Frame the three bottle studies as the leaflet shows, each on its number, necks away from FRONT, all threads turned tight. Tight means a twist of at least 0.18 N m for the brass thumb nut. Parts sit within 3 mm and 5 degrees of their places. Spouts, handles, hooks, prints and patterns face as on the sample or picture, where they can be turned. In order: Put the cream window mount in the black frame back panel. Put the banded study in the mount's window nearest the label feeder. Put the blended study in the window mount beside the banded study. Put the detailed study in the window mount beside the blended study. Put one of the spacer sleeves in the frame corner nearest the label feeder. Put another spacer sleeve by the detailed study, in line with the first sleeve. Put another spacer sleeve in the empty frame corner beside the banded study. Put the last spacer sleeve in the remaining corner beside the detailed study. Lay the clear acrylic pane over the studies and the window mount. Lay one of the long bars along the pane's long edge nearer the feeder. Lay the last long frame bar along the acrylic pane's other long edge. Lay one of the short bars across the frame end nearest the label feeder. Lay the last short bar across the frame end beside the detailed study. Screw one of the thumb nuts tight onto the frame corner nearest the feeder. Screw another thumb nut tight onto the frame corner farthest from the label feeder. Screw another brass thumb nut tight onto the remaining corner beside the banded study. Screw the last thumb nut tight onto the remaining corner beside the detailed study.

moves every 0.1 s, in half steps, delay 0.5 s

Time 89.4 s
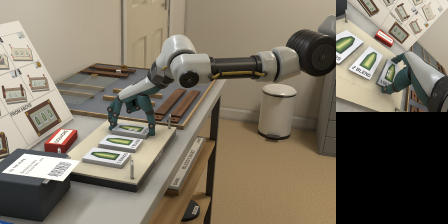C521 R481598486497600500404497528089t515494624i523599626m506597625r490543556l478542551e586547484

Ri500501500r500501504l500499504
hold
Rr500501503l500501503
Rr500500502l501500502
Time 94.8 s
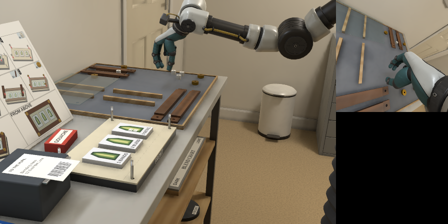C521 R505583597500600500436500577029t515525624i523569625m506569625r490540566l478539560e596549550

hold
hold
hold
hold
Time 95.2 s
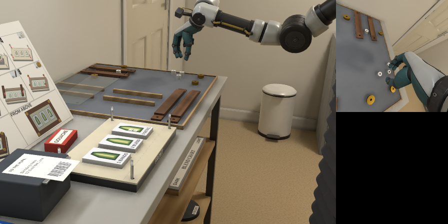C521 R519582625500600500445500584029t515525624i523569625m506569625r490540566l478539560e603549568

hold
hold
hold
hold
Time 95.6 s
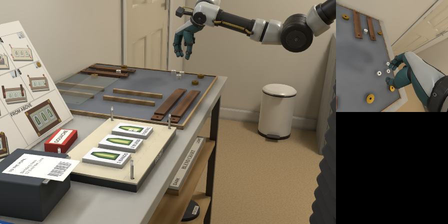C521 R518582623500600500445500584029t515525624i523569625m506569625r490540566l478539560e603549567

hold
hold
hold
hold
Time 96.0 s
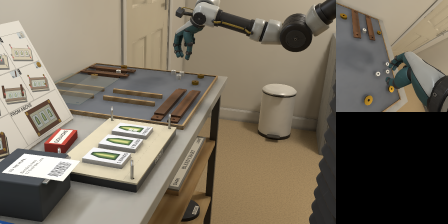C521 R518582624500600500445500584029t515525624i523569625m506569625r490540566l478539560e603549568

hold
hold
R501498498
R496512495
R489530491
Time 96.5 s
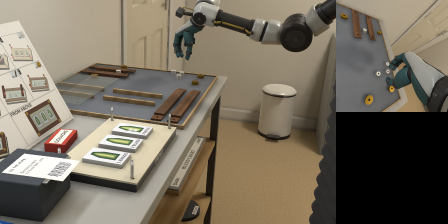C521 R518582624500600500445500584029t515525624i523569625m506569625r490540566l478539560e603549568

R484548488
R481560489
R488558493
R496548495
R502536497
R502526497
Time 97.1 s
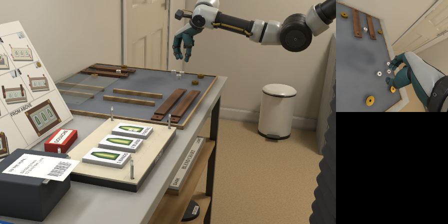C521 R516586623500600500445500584029t515525624i523569625m506569625r490540566l478539560e601549566

R502514497
hold
hold
hold
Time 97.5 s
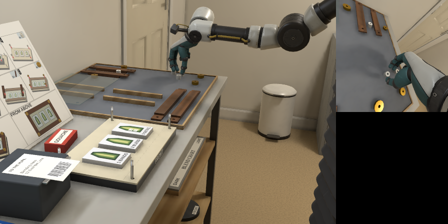C521 R514598622500600500445500584029t515525624i523569625m506569625r490540566l478539560e599548563

hold
hold
hold
hold
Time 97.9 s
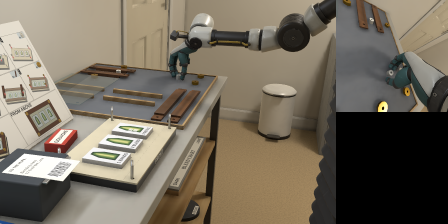C521 R514601622500600500445500584029t515525624i523569625m506569625r490540566l478539560e599548563

hold
R503496499
hold
R503494499
R501494498
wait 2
Rt500505500i500497501m500495500
hold
Rt500505500i500496500m500495500
Rt500504500i500494500m500495500
Rt500504500i500494500m500495500
Rt500504500i500495500m500495500
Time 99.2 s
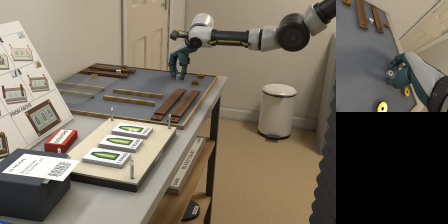C521 R514601622500600500445500584029t515525624i523569625m506569625r490540566l478539560e599548563

Rt500504500i500494500m500495500
Rt500499500m500499500
Rt500505499i500497499m500498499r500500499l500500499
Rt501510497i499497498m500497498r500500497l501500497
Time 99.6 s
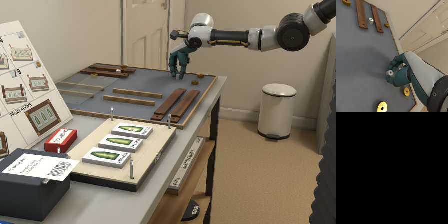C521 R514601622500600500445500584017t515531624i523563626m506562625r490540566l478539560e599548563

Rt501512496
Rt501509497r500500497l501501497
Rt500507498i499495499r500500497l501500497
Ri499495498r500500497l500500498
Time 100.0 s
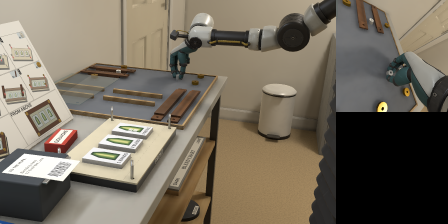C521 R514600622500600500445500584013t515531625i524559626m506559626r490540566l478539560e599548563

Rr500500497l500500498
Rr500500497l500500498
Rt501508498l500501498
R503492499r500501498l500501498
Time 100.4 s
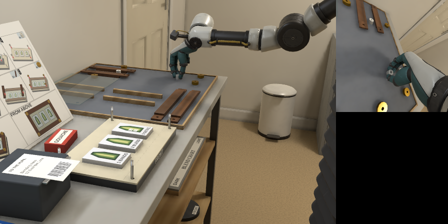C521 R514601622500600500445500584011t515534624i524560626m506559625r490540562l479540556e599548563

R503472499t501509497m500496498
R503448499r499501498l500501498
R502422497
R502412497i499494499r499501499l500501499
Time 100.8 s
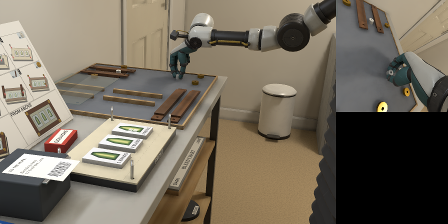C521 R514601622500600500445500584011t515534624i523560625m506559625r491540559l479540554e599548563

R501418498r500502499
R501440498
R502466497
Rt500510497
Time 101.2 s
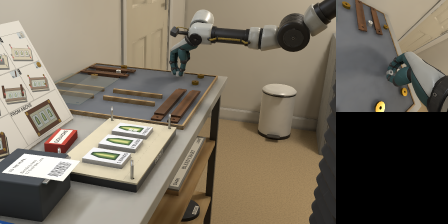C521 R514595622500600500445500584010t516534624i523560625m507559625r490541557l478541551e600548564

hold
hold
Ri499494497m499496498
hold
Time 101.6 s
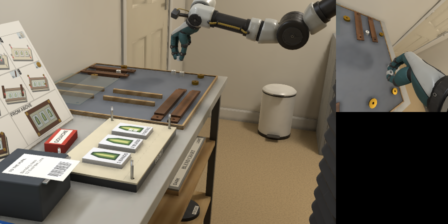C521 R514581622500600500445500584010t516534624i523560626m507558625r490543556l478542551e599546566

B502503506
B506510518
B510518532
B513525544
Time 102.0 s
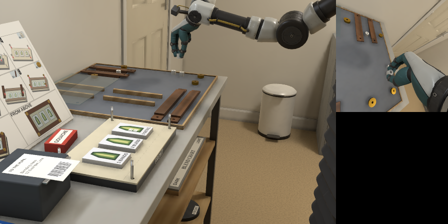C521 R514580622500600500445500584010t515534624i523559626m506558625r490543556l478542551e599547566

B516532555
B519538565
R501496498 B521542573
B522544577
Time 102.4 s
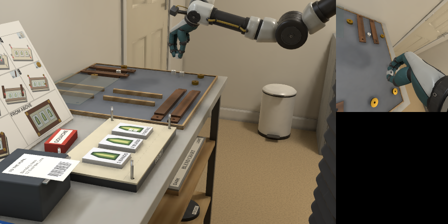C521 R509581617500600500443500582010t515534624i523559625m506558624r490543556l478542551e593547560

B523547581
B522547581
B522546581
B521543576
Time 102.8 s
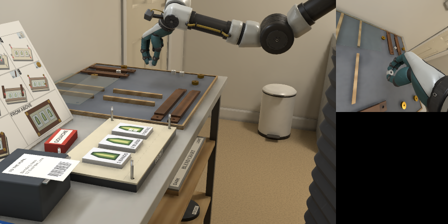C521 R481581578500600500430500572010t515534624i523559625m506558624r490543556l478542551e573547535

B520540570
B518536562
B515529551
B512522540
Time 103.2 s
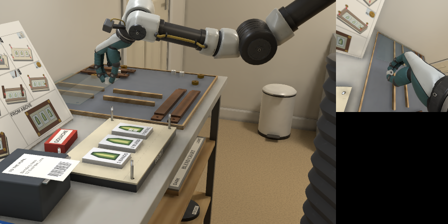C521 R452581512500600500414500552010t515534624i523559625m506558624r490543556l478542551e553547498

B508515527
B504508514
hold
hold
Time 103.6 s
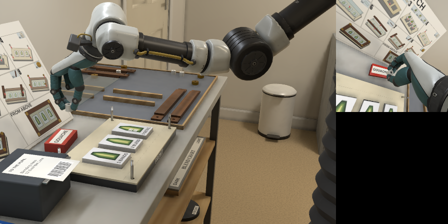C521 R443580466500600500407500537010t515534624i523559625m506558624r490543556l478542551e544547467

hold
hold
hold
hold
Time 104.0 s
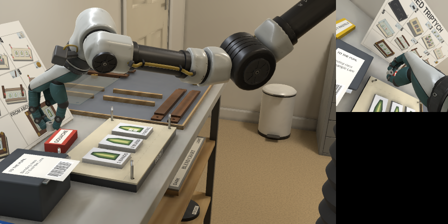C521 R441580447500600500405500530010t515534624i523559625m506558624r490543556l478542551e543547457

hold
hold
R515496483t499510497i499494499m500497499
R525496466501498503500
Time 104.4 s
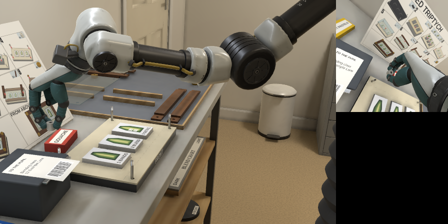C521 R441581448500600500405500531010t515534624i523559625m506558624r490543556l478542551e543546457

R529496454501496503500
R527496462501496503500
R516496477
R508498491
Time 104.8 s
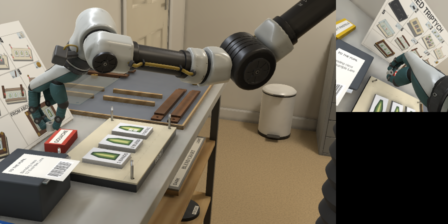C521 R442580447500600500405500531010t515534624i523559625m506558625r490543556l478542551e543547457

hold
hold
hold
hold
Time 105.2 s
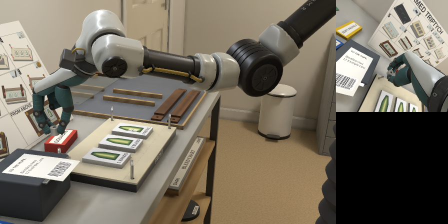C521 R446581440498600500404498528010t514534624i523559626m506559625r490543556l478542551e547550454

hold
R506508501499500502500
R508520502498500503500
R508526502
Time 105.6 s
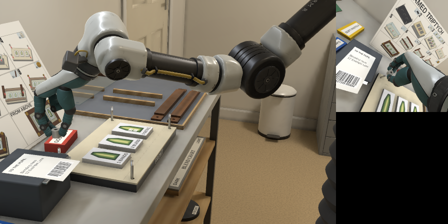C521 R446581440498600500404498528010t514534624i523559626m506559625r490543556l478542551e547550454

R506520501
R505512499
hold
R503496499t502510497m500496498
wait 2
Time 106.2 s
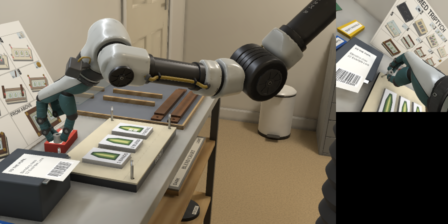C521 R447585440497600499404497528010t514534624i523559626m506559625r490543556l478542551e549552455

hold
hold
R503502499
R503506499501500503500t500506499i499495498m500498500
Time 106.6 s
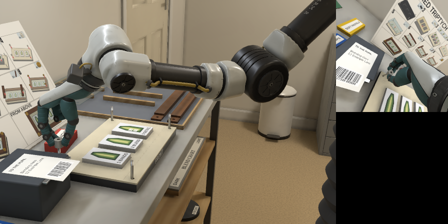C521 R447586440497600500404497528010t515534624i523559626m506558625r490543556l478542551e549552455

R503512499
R503512499499500502500
R503514499t500507498
R503512499
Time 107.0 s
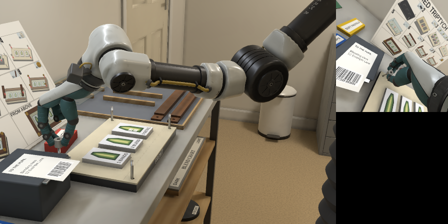C521 R447586440497600499404497528010t515534624i523559626m506558625r490543556l478542551e549552455

hold
hold
hold
R503496499
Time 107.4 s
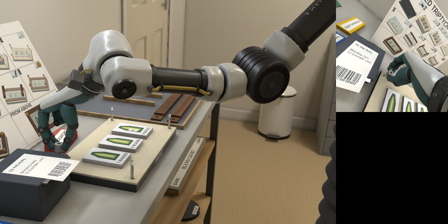C521 R447589440496600499404496529011t515533624i523559625m506558625r490543556l478542551e550553455

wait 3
R503508499
R503522499
R503530499
R503526499
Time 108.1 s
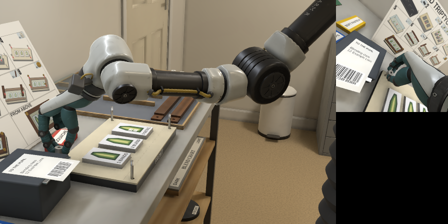C521 R447591440496600499404496529010t515533624i523559625m506559625r490543556l478542551e550553455

R503516499
hold
hold
hold
Rt500504499i500498499m500499499
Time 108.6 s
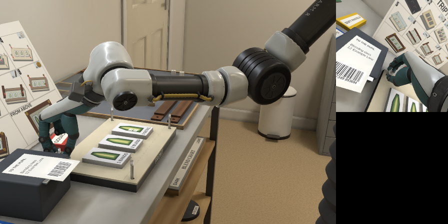C521 R447595440496600499404496528010t515533624i523559625m506559625r490543556l478542551e551554455

Rt500499500i500499500m500499500
Rt500498500i500502500m500502500
Rt500496500i500504500m500504500
Rt500492500i500509500m500511500r500499502l500499501
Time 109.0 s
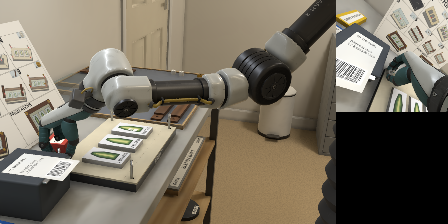C521 R447597440496600499404496528010t515533624i523559625m506559625r490543556l478542551e551554455

Rt500493500m500509500r500497503l501497503
Rt500496500r500498506l500499504
R503494499r500499504l500499503
Rl500501504
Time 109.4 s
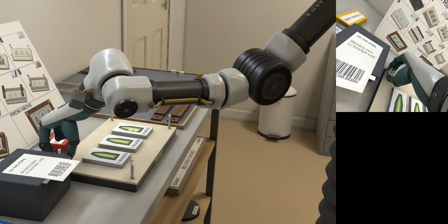C521 R447597440496600499404496529014t515531624i524560625m506560625r490543556l478542551e551554455

Rr500500502l501499504
Rl501499504
Rr500500502
R503484499r500500502
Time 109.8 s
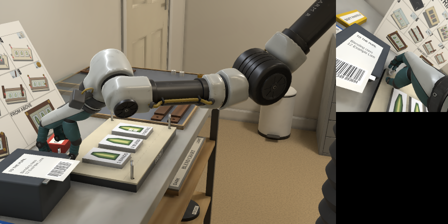C521 R447597440496600499404496529029t515525624i524569626m506569625r490540560l478540554e551554455

R503466499r500500502
R501442503r500500502
R501424505
R502426529500496500500
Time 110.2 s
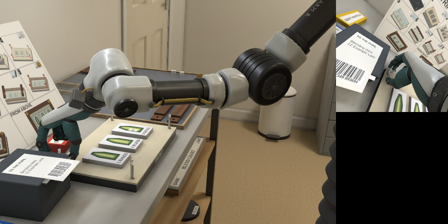C521 R447597440496600499404496529030t515525624i524569626m506569625r490540563l479539559e551554455

R501452566501490498500
R499478601501486498500
R497492612501484498500
R497494612501484498500
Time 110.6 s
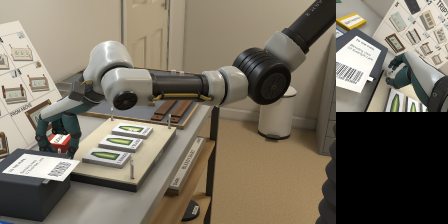C521 R447590441496600499404496529030t515525624i524569626m506569625r490540565l479539559e550553455

R499496608501484498500
R499494608501484498500
R499496608501484498500
R498494610501486498500
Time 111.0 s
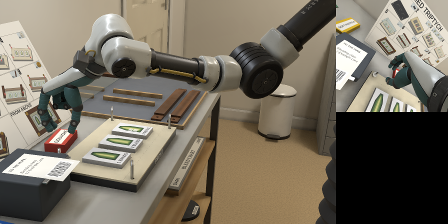C521 R446582454496600499403497522030t515525624i524569626m506569625r490540566l479539559e549553471

R497496612501486498500
R497494607500486500500
R500494599500486500500
R501494582500488500500
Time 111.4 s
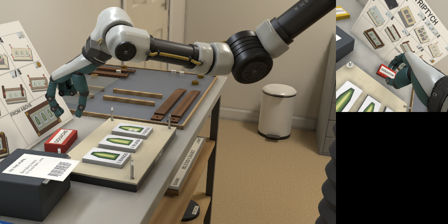C521 R445582476498600500401498511030t515525624i524569626m506569625r490540566l479539559e549548490

R501494558500492500500
R500496535500496500500
hold
hold
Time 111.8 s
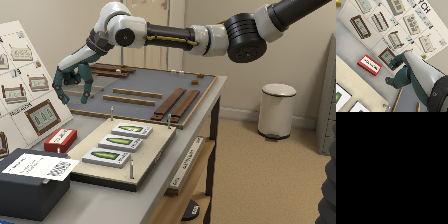C521 R444582500499600500400499500030t515525624i524569626m506569625r490540566l479539559e550539505

R504496498
hold
hold
B500497498
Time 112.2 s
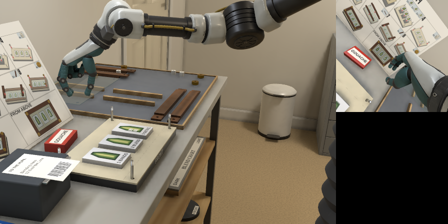C521 R444582508499600500400499496030t515525624i524569626m506569625r490540566l479539559e549535509

B499491494
B498485490
B497478486
B497472482
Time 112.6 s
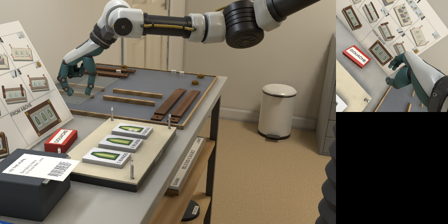C521 R444582508499600500400499496030t515525624i524569626m506569625r490540566l479539559e549535509

B496467478
B495463475
B495459472
B495456470
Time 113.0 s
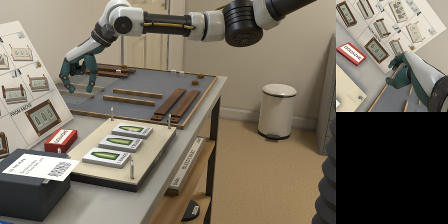C521 R444582518499600500400499499030t515525624i524569626m506569625r490540566l479539559e549536516

B494454468
B493453468
B493453468
B494453468
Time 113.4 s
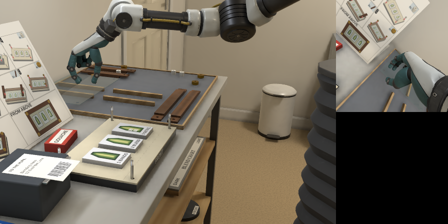C521 R444582544499600500400499505030t515525624i524569626m506569625r490540566l479539559e549535535

B494455469
B494457470
B495460473
B496464476
